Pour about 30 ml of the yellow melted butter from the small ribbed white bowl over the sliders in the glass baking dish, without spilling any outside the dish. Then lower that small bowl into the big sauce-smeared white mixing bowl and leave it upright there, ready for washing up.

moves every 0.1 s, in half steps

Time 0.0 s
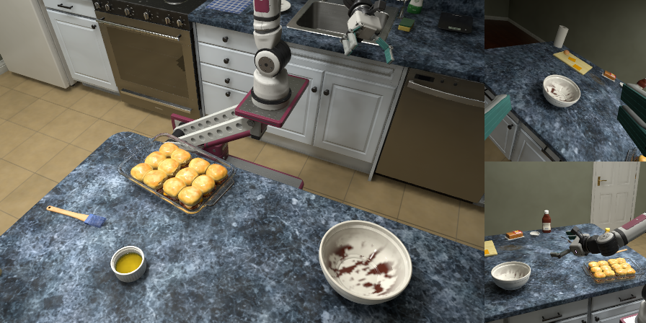C545 R588634490501530405407465488120e514588589

R499498501
R490500496
R478504491501502499500
R456512480504506496500
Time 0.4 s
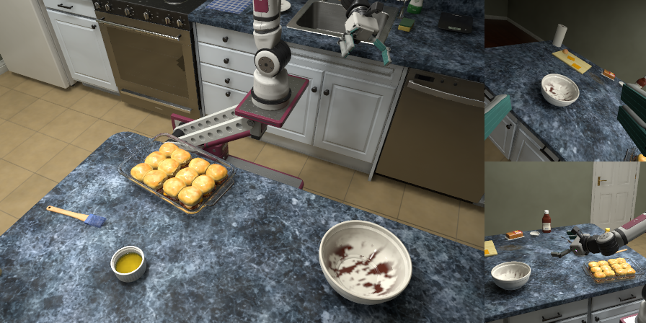C545 R585636489500531405407466489120e513588589

R432520468505510494500
R414524461505512494500
R406528459507512493500
R403530459507512493500
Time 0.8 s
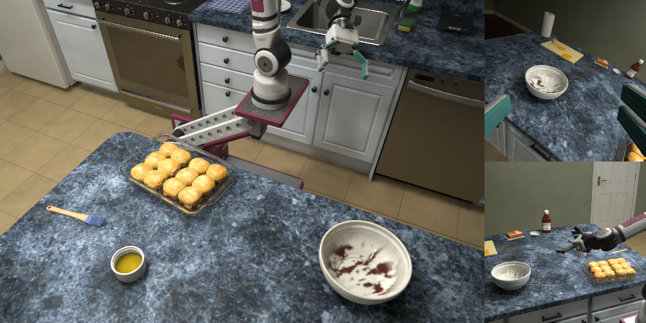C545 R569641481494535406405471495120e509589592

R404528457507512493500
R404528457508512494500
R404528457508512494500
R404530457507512493500
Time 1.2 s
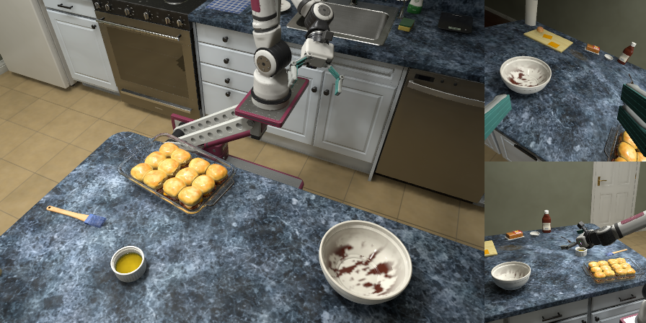C545 R545649470488541410403476503120e508589593

R404530457507514493500
R403530459507514493500
R406528459507512493500
R406528459507512493500
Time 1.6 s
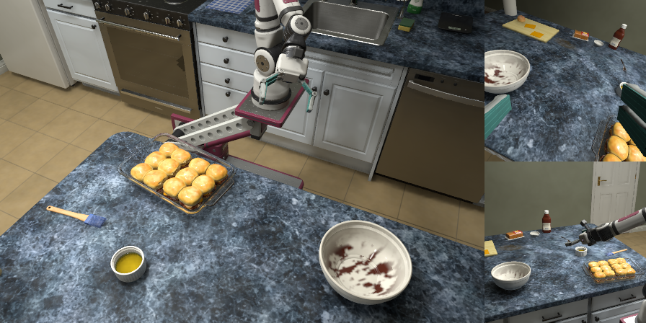C545 R525656460482546413402482511120e512588589

R404530457508512494500
R406530459508512494500
R407528457507514493500
R417526461505512494500
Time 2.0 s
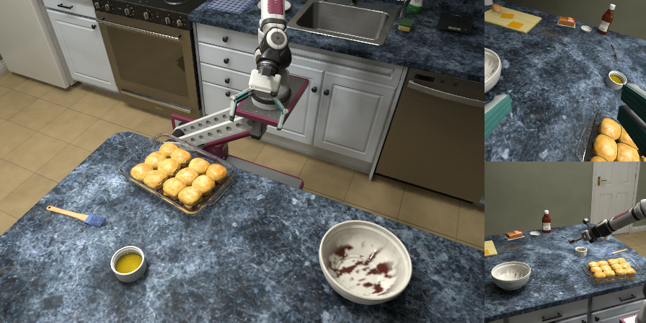C545 R504663450476552418403486519120e520587579

R436520470504508496500
R448516475504508496500
R451516477504508496500
R453516477503506497500
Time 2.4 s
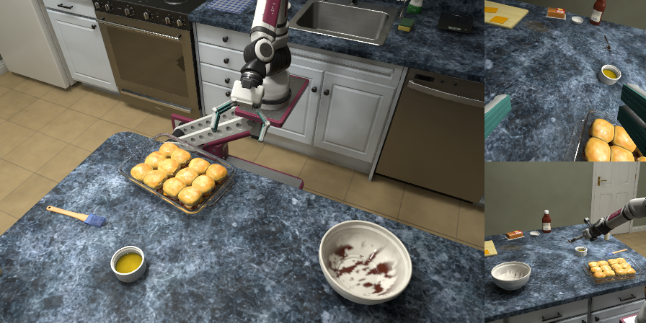C545 R492667445474556422404489524120e528588567

R458514481503506497500
R459514482503506497500
R462514482503504497500
R452516479503506497500
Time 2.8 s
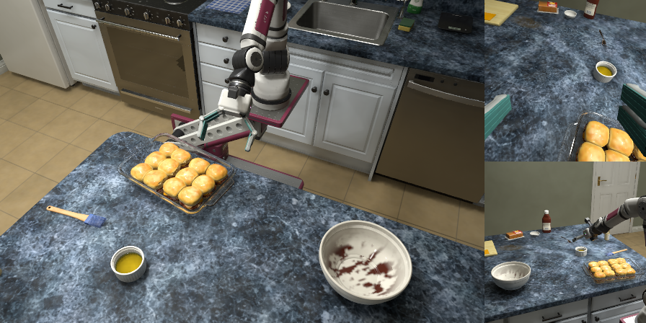C545 R484671440472559424404490528120e525590559

R432524468504510496500
R417534458507512493500
R412540454507512493500
R412542454507512493500
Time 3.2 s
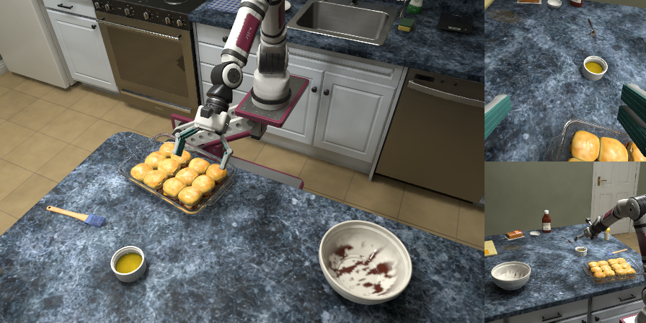C545 R466680430469564430407494536120e519595544

R412544454507512493500e463544419
R417544452505512494500e466550421
R415548451505514494500
R424548450507512493500
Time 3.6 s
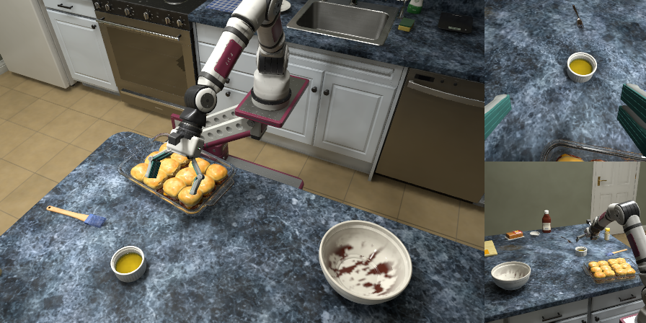C545 R448691419466570437410497544120e512606525

R425550452505512494500
R426556450505512494500
R431562449505512494500
R436562448505512494500
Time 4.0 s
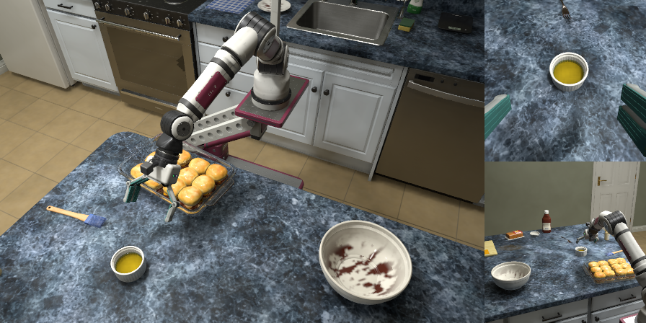C545 R432704408465575443414499552120e506624508

R443564449505512494500
R456556456504510496500
R474540469
R486520482
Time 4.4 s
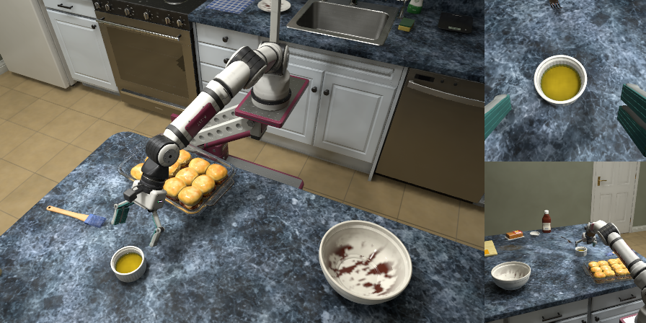C545 R424716399464578448417500556120e500645497

R495506493
hold
hold
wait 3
R500492503
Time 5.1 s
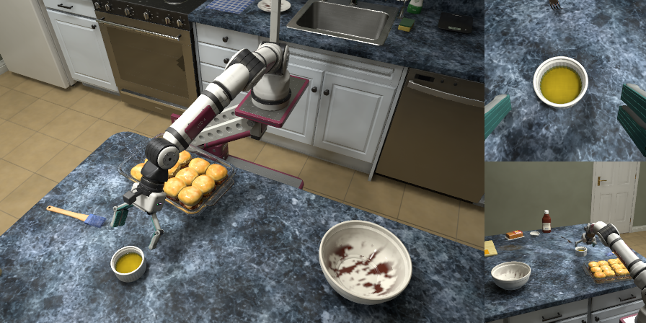C545 R424716398464577447417500556120e499646496

hold
R502494504
hold
hold
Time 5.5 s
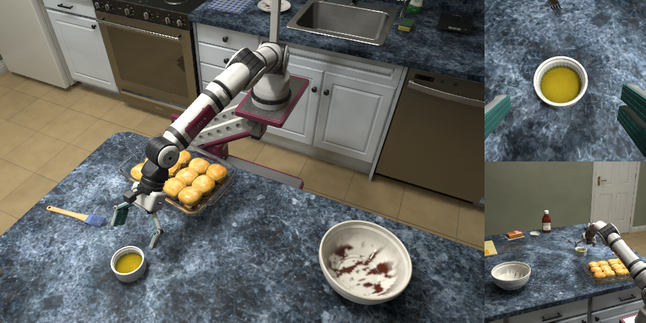C545 R424716398464577447417500556120e499646496

R500496500
R497502495
R494512486
R489528474501502499500
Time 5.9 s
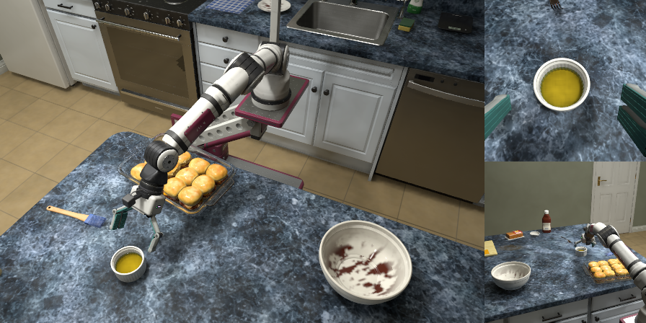C545 R423718396464577448417500556120e498649495

R484540464
R481546464501500499500
R481540470
R483530480
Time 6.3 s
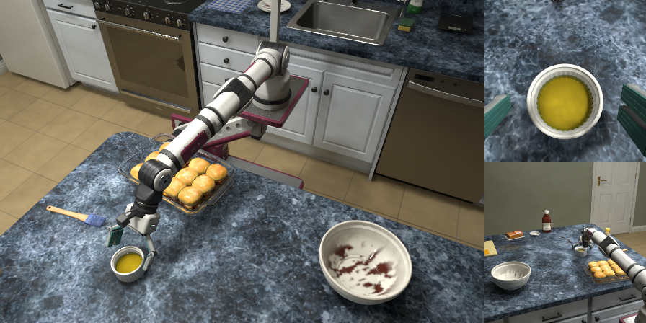C545 R420728388465578449418500557120e490668492

R489518488
R494504495
R497500500
hold
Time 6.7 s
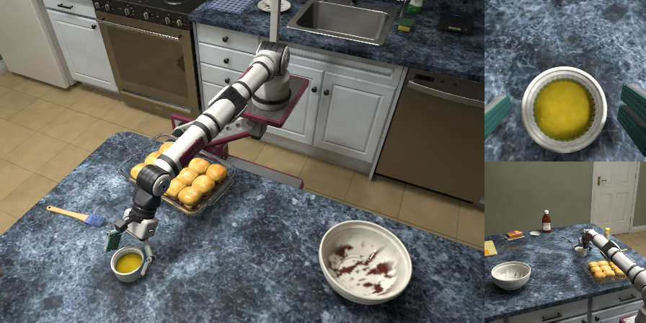C545 R418730387465578449417500557120e485675493

R501496501500500500460
R501496501500500500460
R500498503500500500460
R500496503500500500460
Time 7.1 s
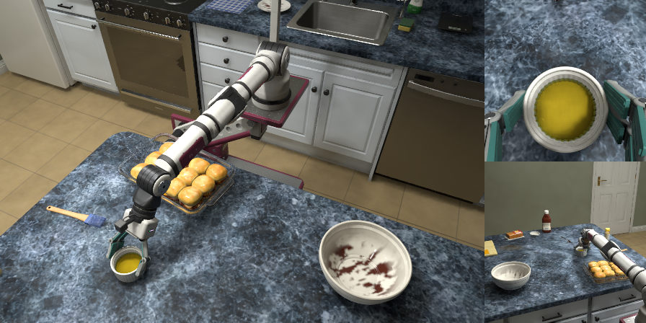C545 R419730387465578449418500557088e485676493

R500498503500500500460
R500498503500500500490
R500498503500500500490
R500498503499500501490
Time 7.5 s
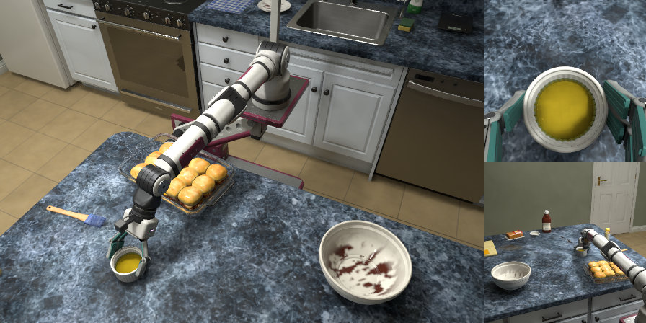C545 R418730387465578449417500556088e485676493

hold
R500498503500500500500
hold
hold
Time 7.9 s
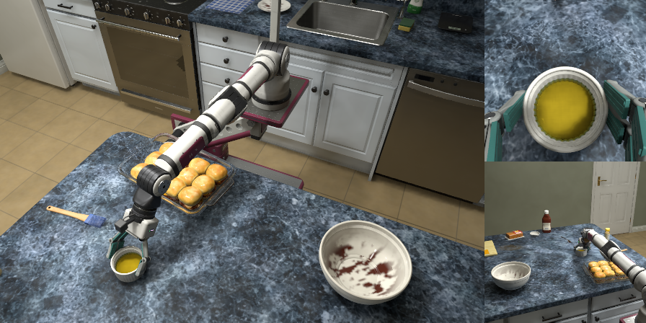C545 R418730387465578449418500557088e486675493

hold
R500488503
R500476506
R502454510500502500500
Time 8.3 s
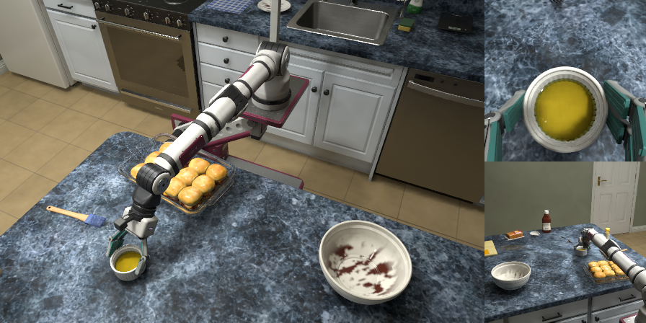C545 R418727387465578449418500557088e486674493

R505436518500504500500
R506420535500506500500e539402508
R510416552500510500500
R514422571500512500500
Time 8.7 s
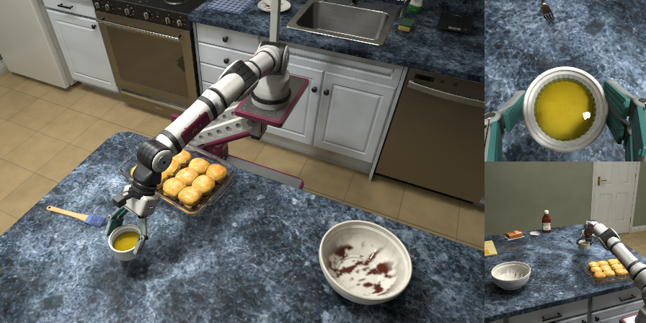C545 R420712396462578450421500561088e494654494

R519438587500514500500
R518454600500518500500
R519468605503518500500
R519480608503518500500
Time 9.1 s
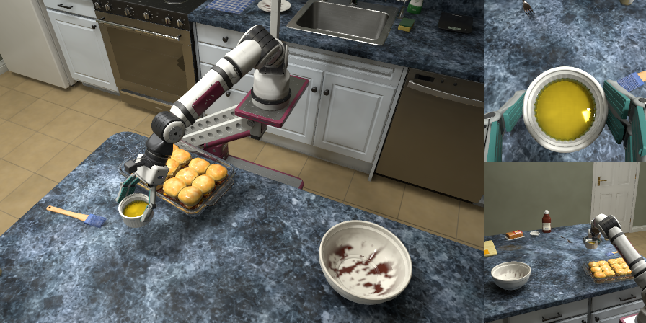C545 R424703417456578455429500570088e509631502

R516488611501520499500
R517494610501520499500e542442540
R517496610503520500500e539448540
R517496610501520501500
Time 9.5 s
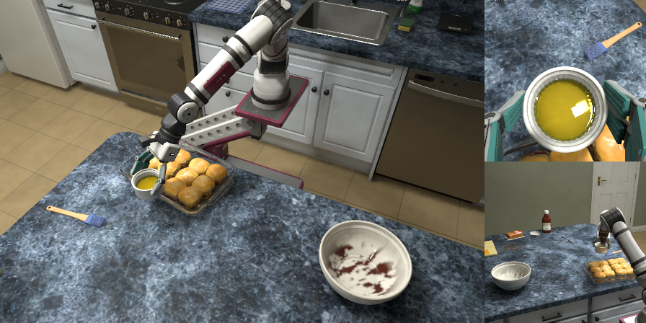C545 R428703441450578462440500580088e518617512

R516496608501518499500
R516496608504518493500
R516496608509518487500
R515496597514514478500e522488514
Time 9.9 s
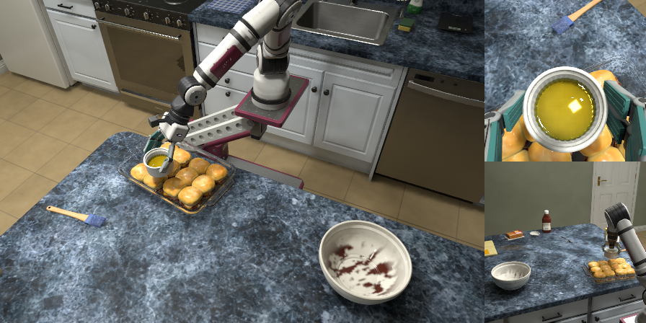C545 R432703463452583471450501586088e524609521

R515496591517512472500e508492512
R513496584518510471500e492492512
R510496576515508471500
R508496560513506474500
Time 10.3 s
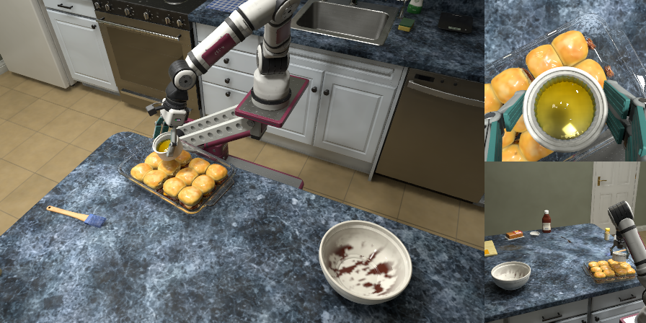C545 R435703480470594484455501589088e524606524

R507496544512504478500
R503494530508502485500
R500494518505500491500
hold
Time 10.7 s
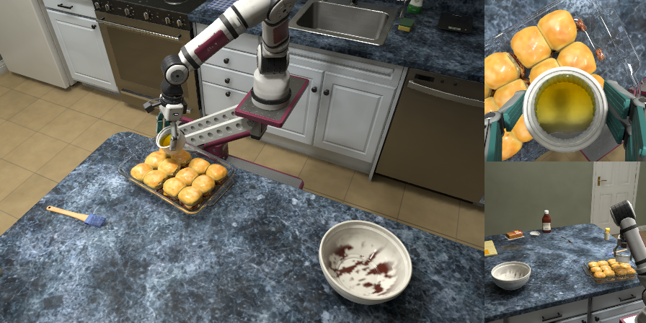C545 R436703486479597489456500590088e521606525

hold
R499496501
R500496503
hold
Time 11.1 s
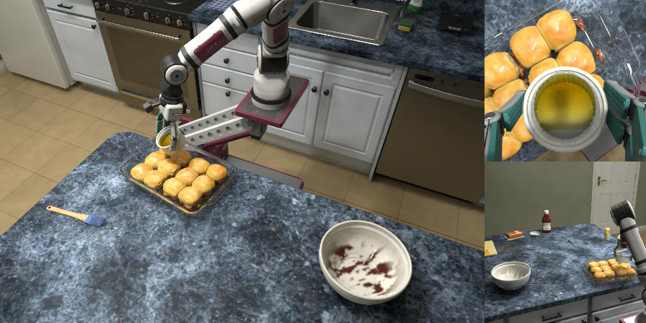C545 R436703486479597490456500590088e520606525

hold
hold
hold
hold
